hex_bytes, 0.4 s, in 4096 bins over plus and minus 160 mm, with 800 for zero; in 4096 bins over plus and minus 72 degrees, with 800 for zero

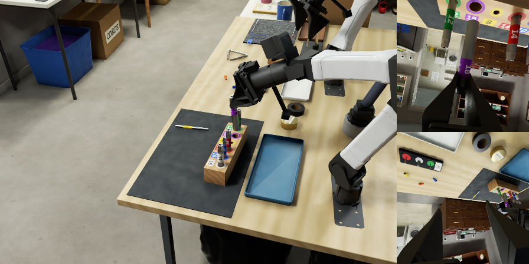R 322 547 1244, -54 82 -19, 32 -1 -95, 75. L 79 629 958, -81 50 30, -35 0 -94, 17. Camera 790, -2 60 80, 100 4 0

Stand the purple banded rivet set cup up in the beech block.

8008008008008008000008D47ED88D7F28107FBE76
